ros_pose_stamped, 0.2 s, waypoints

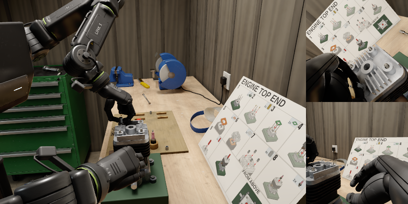R 481 -99 175, -18 76 -63, 79 49 36, 11, tips 13 27 105, 18 51 105, 3 51 105, -10 52 102, -23 53 92. L 426 67 187, 0 0 -100, -97 -25 0, 2, tips 15 -28 90, 16 -47 91, 6 -38 54, -8 -35 49, -18 -34 44. Base. Camera 625 -479 462, -18 92 -35, 98 18 -4
right_pose: {position: {x: 0.4814, y: -0.0987, z: 0.1750}, orientation: {x: -0.373, y: -0.821, z: -0.342, w: 0.265}}
right_gripper: {position: 0.0108}
right_thumb: {thumb_x: 0.0127, thumb_y: 0.0274, thumb_z: 0.1045}
right_index: {index_x: 0.0176, index_y: 0.0509, index_z: 0.1054}
right_middle: {middle_x: 0.0034, middle_y: 0.0508, middle_z: 0.1051}
right_ring: {ring_x: -0.0104, ring_y: 0.0515, ring_z: 0.1024}
right_little: {little_x: -0.0232, little_y: 0.0531, little_z: 0.0916}
left_pose: {position: {x: 0.4264, y: 0.0669, z: 0.1871}, orientation: {x: 0.790, y: -0.614, z: 0.001, w: 0.001}}
left_gripper: {position: 0.0016}
left_thumb: {thumb_x: 0.0147, thumb_y: -0.0278, thumb_z: 0.0899}
left_index: {index_x: 0.0155, index_y: -0.0466, index_z: 0.0914}
left_middle: {middle_x: 0.0057, middle_y: -0.0376, middle_z: 0.0541}
left_ring: {ring_x: -0.0083, ring_y: -0.0347, ring_z: 0.0485}
left_little: {little_x: -0.0183, little_y: -0.0344, little_z: 0.0441}
base: {forward: 0.0000, left: 0.0000, turn_left: 0.000}

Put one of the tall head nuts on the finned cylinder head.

right_pose: {position: {x: 0.4817, y: -0.0989, z: 0.1748}, orientation: {x: -0.373, y: -0.821, z: -0.342, w: 0.265}}
right_index: {index_x: 0.0176, index_y: 0.0515, index_z: 0.1058}
right_middle: {middle_x: 0.0034, middle_y: 0.0509, middle_z: 0.1052}
right_ring: {ring_x: -0.0105, ring_y: 0.0514, ring_z: 0.1024}
right_little: {little_x: -0.0231, little_y: 0.0536, little_z: 0.0917}
left_pose: {position: {x: 0.4274, y: 0.0657, z: 0.1857}, orientation: {x: 0.668, y: -0.744, z: 0.000, w: 0.001}}
left_gripper: {position: 0.0000}
left_thumb: {thumb_x: 0.0147, thumb_y: -0.0348, thumb_z: 0.0869}
left_index: {index_x: 0.0165, index_y: -0.0386, index_z: 0.0884}
left_middle: {middle_x: 0.0057, middle_y: -0.0376, middle_z: 0.0540}
left_ring: {ring_x: -0.0083, ring_y: -0.0357, ring_z: 0.0475}
left_little: {little_x: -0.0180, little_y: -0.0339, little_z: 0.0446}
base: {forward: -0.0001, left: 0.0000, turn_left: 0.000}
